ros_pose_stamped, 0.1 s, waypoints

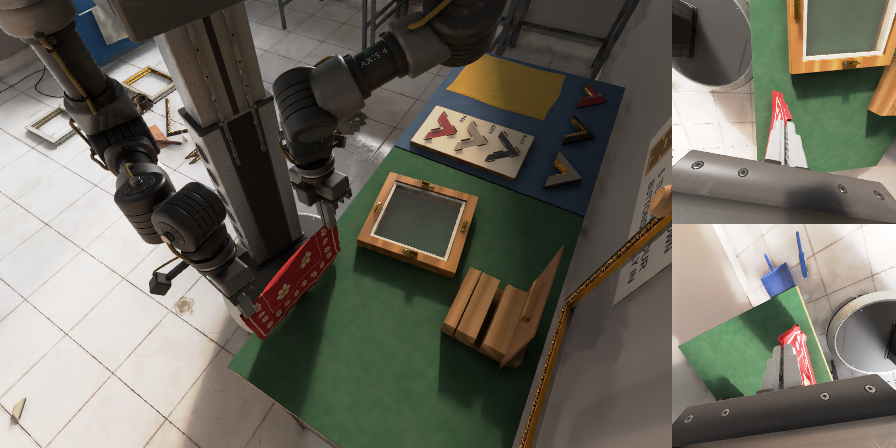R 375 -246 138, 28 -2 -96, -95 -13 -28, 2. L 323 -23 137, 20 -2 -98, 97 16 19, 2. Base. Camera 695 -268 741, -48 34 -81, 63 77 -5
right_pose: {position: {x: 0.3751, y: -0.2463, z: 0.1378}, orientation: {x: -0.742, y: 0.654, z: -0.112, w: 0.088}}
right_gripper: {position: 0.0022}
left_pose: {position: {x: 0.3231, y: -0.0231, z: 0.1367}, orientation: {x: 0.644, y: 0.758, z: 0.057, w: 0.085}}
left_gripper: {position: 0.0022}
base: {forward: 0.0000, left: 0.0000, turn_left: 0.000}

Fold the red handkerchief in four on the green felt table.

right_pose: {position: {x: 0.3747, y: -0.2463, z: 0.1374}, orientation: {x: -0.746, y: 0.652, z: -0.106, w: 0.085}}
right_gripper: {position: 0.0008}
left_pose: {position: {x: 0.3234, y: -0.0233, z: 0.1371}, orientation: {x: 0.644, y: 0.758, z: 0.056, w: 0.084}}
left_gripper: {position: 0.0013}
base: {forward: 0.0000, left: 0.0000, turn_left: -0.001}
